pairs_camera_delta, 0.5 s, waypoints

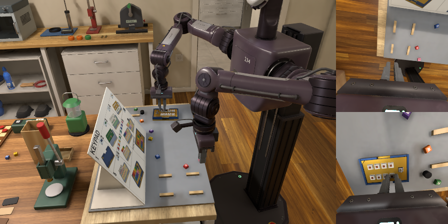R -30 -20 1384, 3 83 55, -100 1 4, 13. L 113 152 864, 3 83 56, -9 -55 83, 10. Base. Camera 800, -3 -83 -56

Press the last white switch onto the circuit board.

R: position x=-2 y=-11 z=-9 rotation rx=+0.0 ry=-0.4 rz=-0.3 grip=+13 | L: position x=+0 y=+0 z=+0 grip=+1
